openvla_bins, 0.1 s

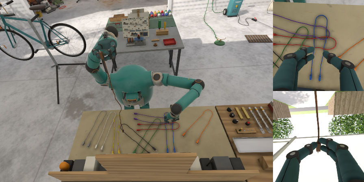R -135 -142 588, -2 68 -73, 99 -7 -8, 5, tips 0 -12 145, 12 9 146, -12 11 147. L 272 235 1164, 5 49 87, 100 -3 -4, 22, tips 0 20 145, 12 -19 146, -12 -19 146. Base. Camera 2038, -10 -67 -74

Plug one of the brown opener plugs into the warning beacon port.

128 128 128 128 128 128 0 128 128 128 128 128 128 128 128 128 128 128 128 128 128 128 44 128 128 128 128 128 128 128 128 128 128 128 128
